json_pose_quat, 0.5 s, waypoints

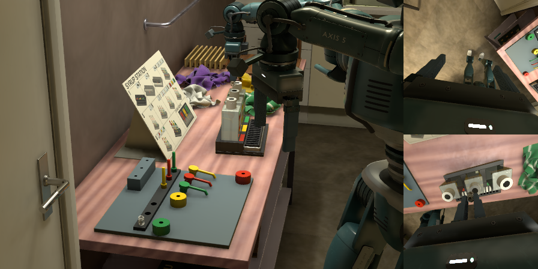R 142 -727 230, 0 1 -100, -48 -88 -1, 14. L 436 202 438, 0 0 -100, 0 -100 0, 110. Base. Camera 909 1178 884, -30 -87 -39, -95 33 0
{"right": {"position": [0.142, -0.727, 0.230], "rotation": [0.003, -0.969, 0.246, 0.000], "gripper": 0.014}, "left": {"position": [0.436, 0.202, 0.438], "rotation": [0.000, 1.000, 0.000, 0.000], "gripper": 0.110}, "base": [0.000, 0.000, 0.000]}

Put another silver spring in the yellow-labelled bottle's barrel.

{"right": {"position": [0.134, -0.736, 0.218], "rotation": [0.001, -0.969, 0.246, 0.000], "gripper": 0.007}}
